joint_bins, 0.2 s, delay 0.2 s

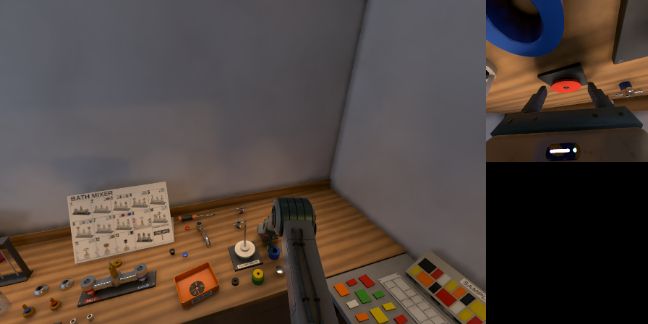R joints 10 67 1 76 12 -3 -12, 798 -123 30, 63 -11 -77, 17 99 0, 81. Torso joints 595. Base. Camera 14 135 839, 88 -15 -45, -16 -99 0

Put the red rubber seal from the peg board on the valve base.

128 129 128 127 128 128 128 188 128 128 128 128
